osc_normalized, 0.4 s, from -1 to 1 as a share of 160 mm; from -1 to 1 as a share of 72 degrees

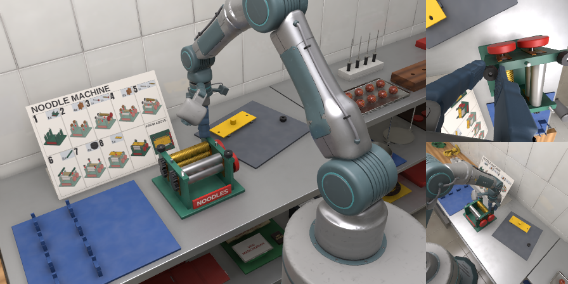R 579 -45 144, -6 4 -100, -78 62 8, 23. Base. Camera -326 705 928, 62 -54 -57, -68 -73 -5

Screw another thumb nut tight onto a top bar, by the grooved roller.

[0.059, 0.024, -0.001, 0.001, -0.003, -0.677, 1.00, 0.000, 0.000, 0.000]
